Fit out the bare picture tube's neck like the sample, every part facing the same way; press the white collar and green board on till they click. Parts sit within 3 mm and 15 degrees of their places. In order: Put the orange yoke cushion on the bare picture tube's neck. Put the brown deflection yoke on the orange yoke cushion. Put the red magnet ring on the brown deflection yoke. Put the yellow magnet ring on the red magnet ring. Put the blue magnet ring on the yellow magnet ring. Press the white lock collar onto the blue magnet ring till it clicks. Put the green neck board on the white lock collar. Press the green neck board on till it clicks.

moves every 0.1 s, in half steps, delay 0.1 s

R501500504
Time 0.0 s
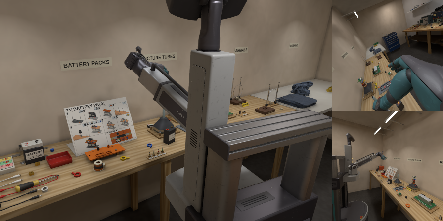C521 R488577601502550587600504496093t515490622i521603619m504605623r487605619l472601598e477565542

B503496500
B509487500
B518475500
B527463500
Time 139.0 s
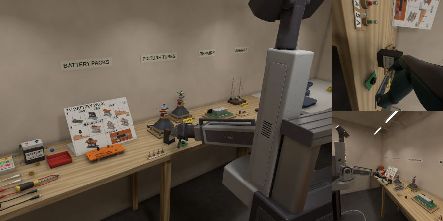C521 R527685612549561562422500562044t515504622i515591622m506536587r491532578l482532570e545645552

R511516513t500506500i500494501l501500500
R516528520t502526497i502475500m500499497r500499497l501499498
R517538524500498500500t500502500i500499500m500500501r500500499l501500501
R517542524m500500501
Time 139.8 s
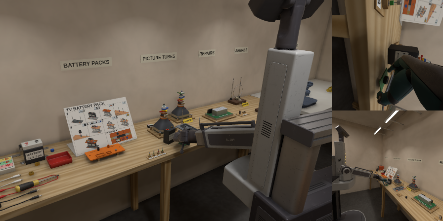C521 R532698618549561562421500561038t515509622i515586622m506536587r491531579l482532571e549655557

R501514502
hold
Rt503499500
R501504504t504499500
Rt505499500
hold
Rt506499500i501501500
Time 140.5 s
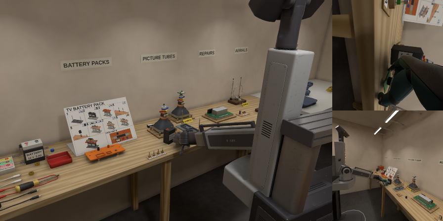C521 R532700618549561562421500561038t512508622i515587622m506536587r491531579l482532571e549657557

Rt507499501
hold
Rt508499501
R501502502
R501500502t509499501i501499500
R500496500501500504500t509499500i501498500
R500494500t509499500i500497500
R500494500501500504500t509499500i500500501
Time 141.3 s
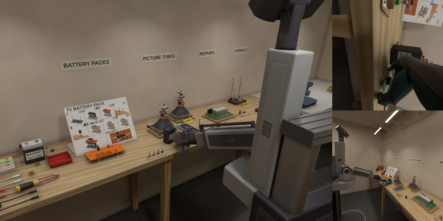C521 R532699618548561563421499561038t515508622i516585622m506536587r491531579l482532571e549656556

R500494500501500504500i499502500
Rt506500500
Rt504500500
hold
Rt502500500
hold
Rt501501500
Rt499501500i500497501
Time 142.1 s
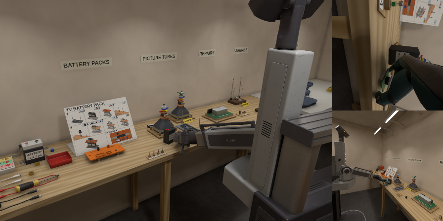C521 R532698617547561563421498561039t518507622i515587622m506536587r491531579l482532571e550656556

Rt497504500i500494501
Ri500494500
Ri500496500
Ri500497500
Rt500502500i500494500
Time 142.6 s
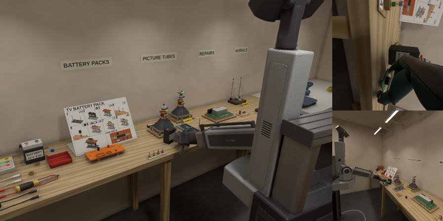C521 R532698617547561563421498561032t515511622i515580623m506536587r491531579l482532571e550656556

Rt500503500
Rt500504500i500495500
Rt500502500i499500500
Rt500504499i500496500m500500499r500500498l500500499
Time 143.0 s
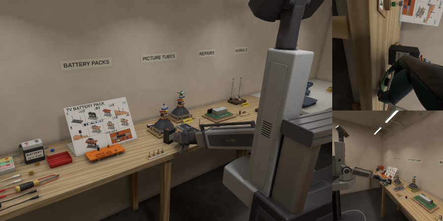C521 R532698617547561563421498561028t515513622i515576623m506536587r491531579l482532571e550656556

Rt500505499i500493500m500498496r500499496l501499497
Rt500506499i501491499l501499496
Rt500508499i501490499m500498496r500499496l502499496
Rm501498496r500499496l502500496
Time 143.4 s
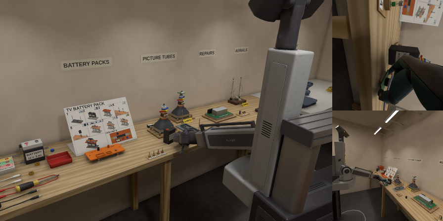C521 R532698617547561563421498561026t515514622i515575623m506534583r491531576l482531567e550656556

Rm501499496r500499496l501500497
Rm500499496r500499496l501500498
R501494502r500499496l500500498
R501488502498500501500t501509499m500500497r500499496
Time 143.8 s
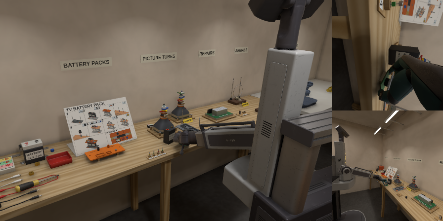C521 R532698617547561563421498561025t515514622i515575623m507533578r492530572l483531563e550655556

R503480503495502504500
R506476504490504508500
R506474506484506514500
R506474506477508519500
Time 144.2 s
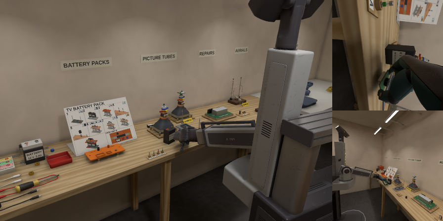C521 R532694618546566559422498563025t515514622i515574623m507533576r492529569l483531561e551649558

R506476506474508522500
R507480508473510525500
R508486510472510527500
R509490512472510527500
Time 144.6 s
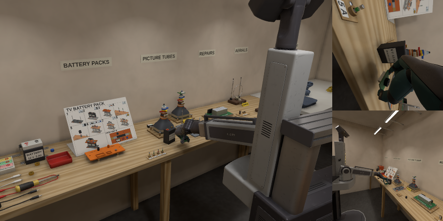C521 R533690618537583542427498568025t515514622i515574623m507533576r492529569l483531561e555640564

R510494509472510527500
R510496509474510527500
R510498511474510529500
R509498512474510529500
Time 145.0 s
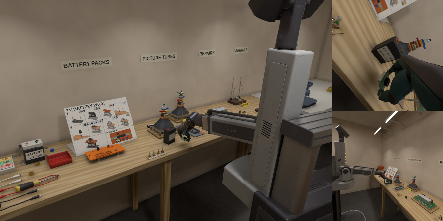C521 R534690619522595522433498574025t515514622i515574623m507533576r492529569l483531561e561636572

R508498510475510530500
R510498509475512530500
R510500509475512530500
R510500511475510530500
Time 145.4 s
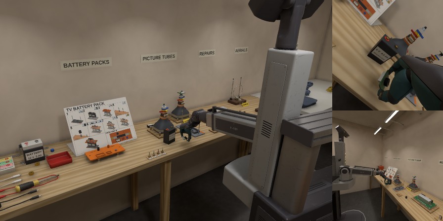C521 R535689620502600504439498579025t515514622i515574623m507533576r492529569l483531561e569635579

R509502512477510532500
R507502512477510532500
R506502511478510533500
R507502512480512533500
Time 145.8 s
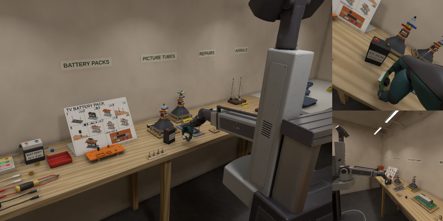C521 R536690621480597487445499584025t515514622i515574623m507533576r492529569l483531561e577638585

R507502512480512533500
R504504511480510533500
R504504511481510535500t499509499m500500499r500501498
R506504511483512534500
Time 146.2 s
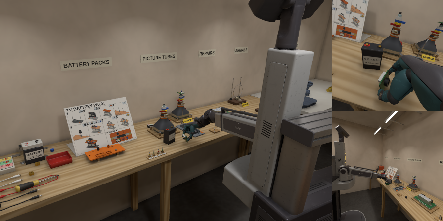C521 R535690623456587477452499588025t515514622i515574623m507533576r492529569l483531561e584643590

R506506511483512534500
R503508509484510533500
R503514509486508531500
R503516509488508526500
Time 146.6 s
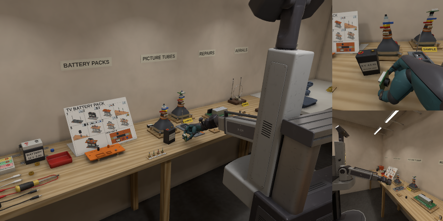C521 R535690624435570471459499591025t514514622i515574623m507533575r492530569l483531561e590651592

R503520508492506518500
R504522505494504513500
R503520503496504508500t502509499
R503516503
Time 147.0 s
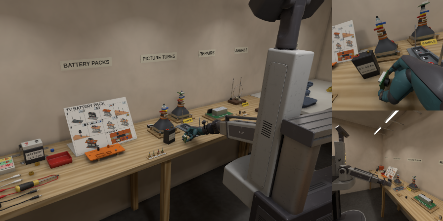C521 R536694626425560470463500593025t514514622i515574623m507533575r492530568l483531561e593658593

R508512504
R510508505
R510506505
R506506504
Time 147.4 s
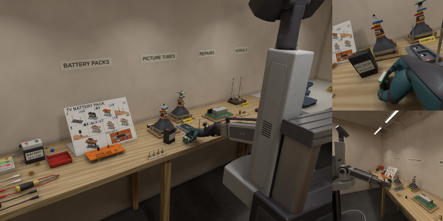C521 R537696626425559471464500593025t515514622i515574623m507533575r492530568l483531561e594660594

R503504503
Ri500497500
Rt500502500i500498500
R501500502t499498501i499505501m499503512r499502509l500502510
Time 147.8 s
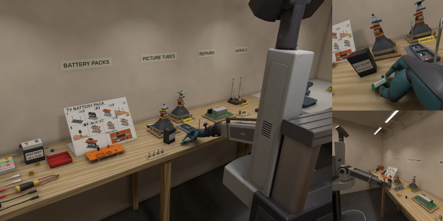C521 R538697626425559471464500593012t516523621i516566622m507533575r492530568l483531561e594660594

Rt499501501i499502501
Rt499504500i499498500
Rt500506500i501494499r500500502
Rt500506500i501494499l500500501
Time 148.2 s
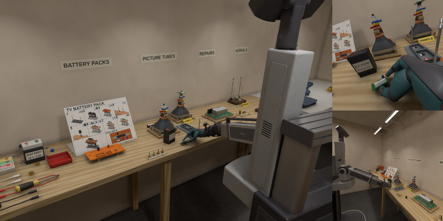C521 R538697626425559471464500593011t515525622i515566623m506536587r491532578l482532570e594660594

Rt500505500i500498500
Rt500505500i500501500
Rt500495500i499508501
Rt500491500i499511501
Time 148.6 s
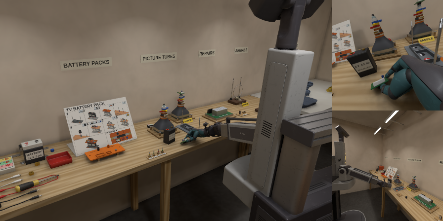C521 R538697626425559471464500593005t515530622i516564623m506536587r491532579l482532570e594660594

Rt500488500i500512500
Rt500488500i500511500
Rt500488500i500511500
Rt500488500i500511499
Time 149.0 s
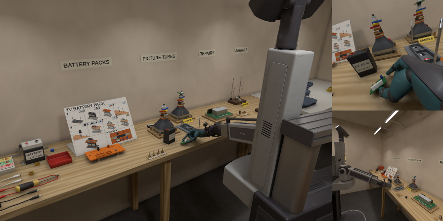C521 R538697626425559471464500593026t515516622i515579623m506536587r491532579l482532570e594660594

Rt500491500i500509499
Ri500506499
hold
hold
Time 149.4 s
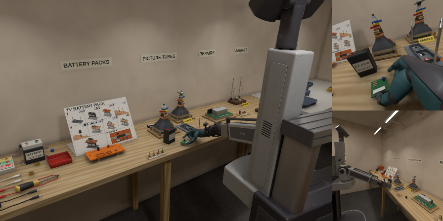C521 R538697626425559471464500593042t515506622i515590622m506536587r491532579l482532570e594660594

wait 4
R502492499
R504484499
R505470496500502500500
R507460495501506497500
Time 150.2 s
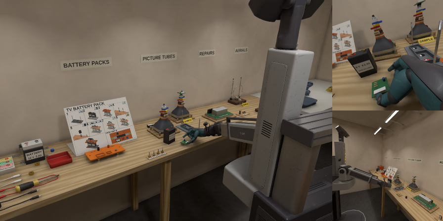C521 R538695626425560471464500593043t515505622i515590622m506536587r491532579l482532570e595657593

R503460497502512493500
R497466499502518489500
R489480500503524484500
R485492501504530482500
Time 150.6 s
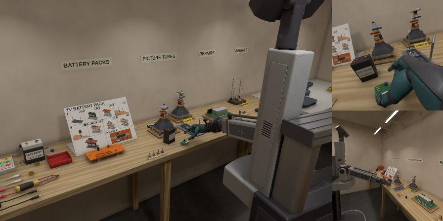C521 R539687626426565479473501596043t515505622i515590622m506536587r491531579l482532570e592649586

R484498504504532482500
R484498504503534480500
R484498504501534480500
R485496499499532481500
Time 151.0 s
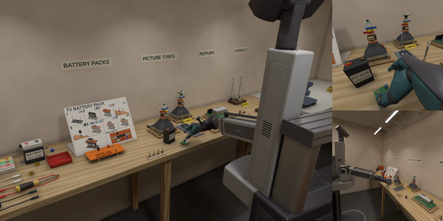C521 R536687627434575497496501600043t515505622i515590622m506536587r491531579l482532570e582644578

R487498494497532480500
R490500491497532480500
R495500485497532480500
R498500477495534481500
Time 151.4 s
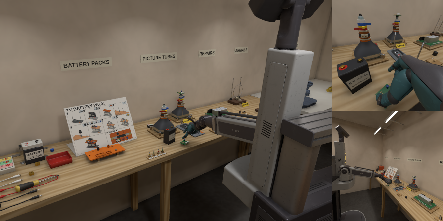C521 R534687625446583510519501598043t515505622i515590622m506536587r491531579l482532570e571640571

R504500471492534479500
R509500465492534479500
R510500462491532482500
R511500460490530484500
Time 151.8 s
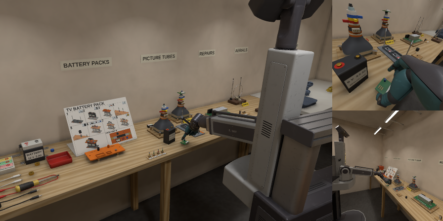C521 R535686619461591518542500591043t515505622i515590622m506536587r491531579l482532570e561637564

R510502464490526484500
R509502471491520488500
R506502483493514492500
R505502490496508495500
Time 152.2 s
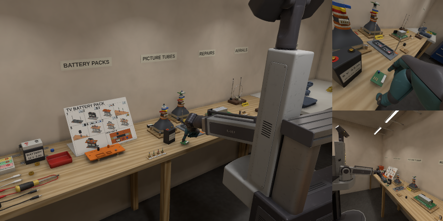C521 R537686612473594519557500582043t515505622i515590622m506536587r491531579l482532570e555635560

hold
hold
hold
hold
hold
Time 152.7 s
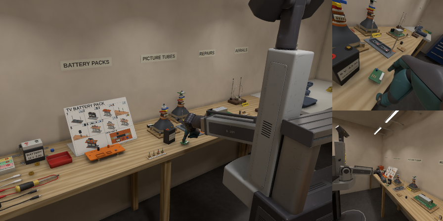C521 R538687611475595519559500581043t515505622i515590622m506536587r491531579l482532570e555635560

R502504510t500503500i500497501
R499512520t501512499i501489501m500500498r500499498l501500499
R497522533498502501500t500501500i500499500m500501500r500500499l500500501
R494530543t500503500i500495501m500501500l500500501
R494536543500502500500t499496500i499503500m500500501
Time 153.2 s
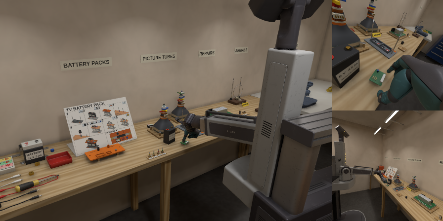C521 R537690616475595518559500581035t515511622i516585623m506536586r491531578l482532570e553639566

R496538536t500498500
R499534522
R500530511
R501522502
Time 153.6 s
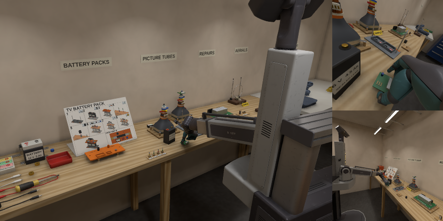C521 R536697621475595519560500580038t515509622i515586623m506536587r491532578l482532571e552645570

R501514502
hold
hold
hold
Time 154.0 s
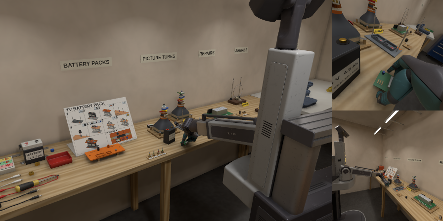C521 R536699621474595518559501580037t516509622i515586623m506536587r491532578l482532571e552645571

Rt498499500
hold
Rt497499500
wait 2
R501504502
R501500502
R499496503t497500500
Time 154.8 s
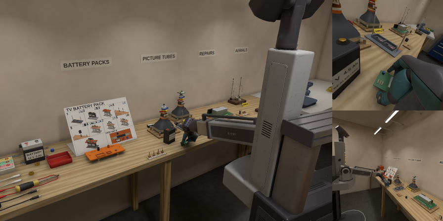C521 R536699622474595518560501580038t516508622i515586623m506536587r491532578l482532571e552645571

R500492500t497500500
Rt499500500
Rt501500500
Rt502500500
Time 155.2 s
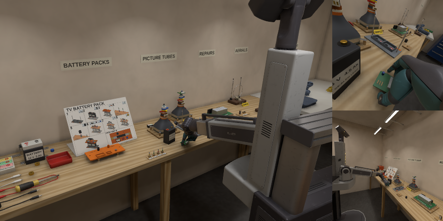C521 R536698621475595519560500580038t515508622i515586623m506536587r491532578l482532571e552645570

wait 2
Rt500503500i500496500
Rt500504500i500494500
Rt500504500
Ri500494500
Ri500494500
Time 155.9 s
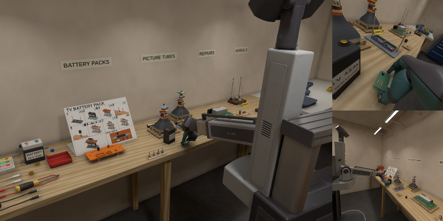C521 R536698621475595519560500580030t515512622i515579623m506536587r491532578l482532571e552645570

Rt500502500i500494500
Rt500503500i500495500
Rt500501500i500499500
Rt500506500i500495500m500499497r500499497l501500498
Rm500498496r500499496l502499496
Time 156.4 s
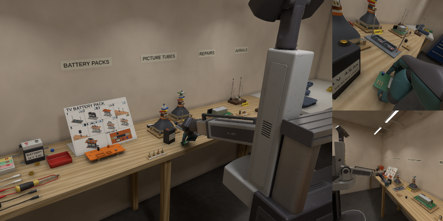C521 R536698621475595519560500580027t515513622i515576623m506536586r491531578l482532570e552645570

Rt501507499i501493499m500498496r500499496
Rt501508499i501492499m500498496r500499496l502499496
Rm500498496r500499496l501500497
Rm501499496r500499496
Rm500499497r500499496l501500498
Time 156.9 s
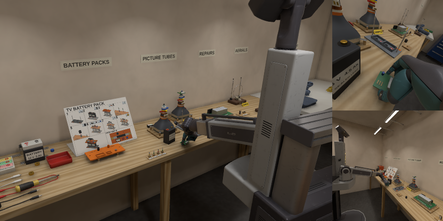C521 R536698621475595519560500580025t515514622i516575623m506533580r492530572l483531564e552645570

R501498502m500500497r500499496l501500498
R501492502
R501484502
R501474502
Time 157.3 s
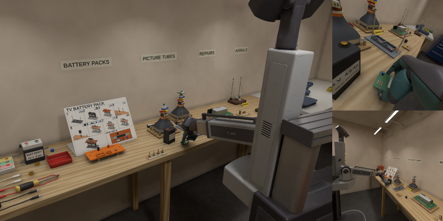C521 R536696621475595519560500580025t515514622i516575623m507533577r492529570l483530561e552643570

R499462504500502500500
R496446508500504500500
R490430514500506500500
R483416523500508500500
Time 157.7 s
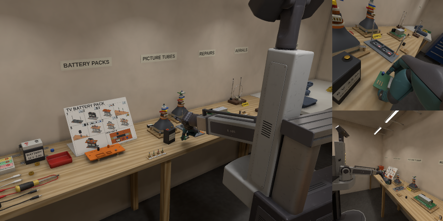C521 R535685623476595519562500579025t515514622i516575623m507533577r492529570l483530561e550634571

R474408535500512500500
R465404545500514500500
R458406554500514500500
R454410559500512500500
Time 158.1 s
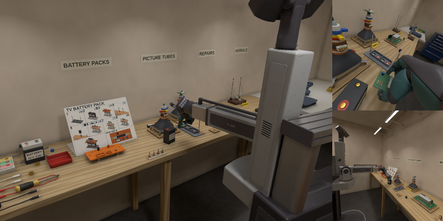C521 R528665631478595521569500573025t515514622i516575623m507533577r492529570l483530561e541618580

R449416565500512500500
R446422569500514500500
R445432571500514500500
R441442572500514500500
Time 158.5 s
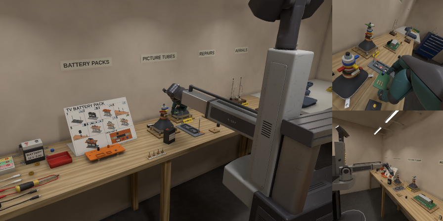C521 R517649645480595523575500566025t515514622i516575623m507533577r492529570l483530561e526604595

R444458569501512502500
R452472562501510502500
R466486546500508500500
R477494532
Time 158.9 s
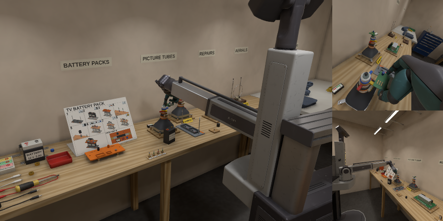C521 R507643657482595524580500560025t515514622i516575623m507533577r492529570l483530561e514598608

R489498517
R498500507503500501500
hold
hold
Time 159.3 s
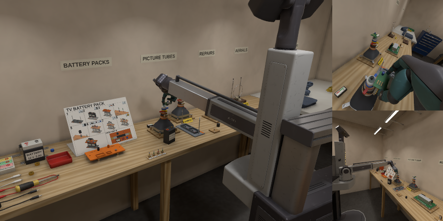C521 R505642659482595525581500559025t515514622i516575623m507533577r492529570l483530561e512598610

hold
hold
R496498508
R491496516497500499500
R484496527
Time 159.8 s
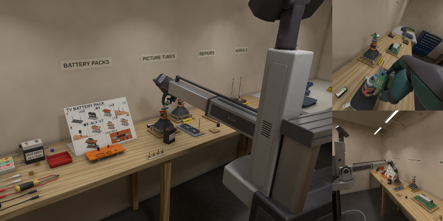C521 R504642660482595525581500559025t515514622i516575623m507533577r492529570l483530561e511598611

R481496535497502499500
R482500532497502499500
R485502524497500499500
R494506513
